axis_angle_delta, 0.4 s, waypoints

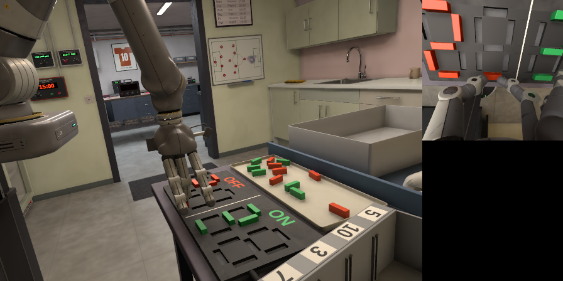R 436 -118 52, 1 -3 -100, 16 -99 3, 19, tips 0 -23 176, 30 125 157, 0 20 177, -30 125 157. Camera 398 -765 337, 19 95 -24, 97 -22 -11

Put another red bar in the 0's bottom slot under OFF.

position: 0.0 0.0 -1.3; rotation: 0.73 0.67 -0.12 0.1; gripper: 2.1; thumb: 0.0 0.0 0.0; index: 0.0 0.0 0.0; middle: 0.0 0.2 0.2; ring: 0.0 0.0 0.0
